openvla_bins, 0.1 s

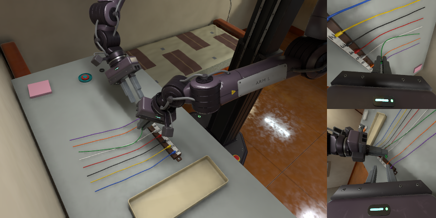R -90 -40 720, 45 89 5, -79 37 49, 26. L -70 54 709, -51 48 72, -86 -27 -43, 5. Camera 613, 8 -68 -73

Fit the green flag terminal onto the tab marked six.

129 130 128 128 127 129 52 128 127 127 130 130 147 10
